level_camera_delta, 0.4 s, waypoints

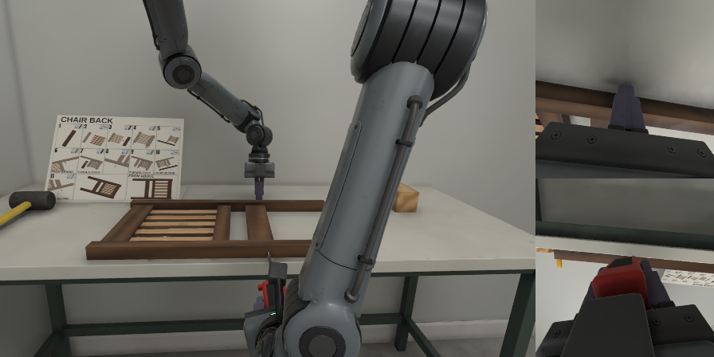R 29 344 476, 0 27 96, -96 26 -8, 46. L -17 325 978, 3 98 -21, 99 0 11, 0. Base. Camera 349, 1 25 97, 100 -4 0

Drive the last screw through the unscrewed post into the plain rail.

R499501519501500501490 L501503484495501500500 B500500500
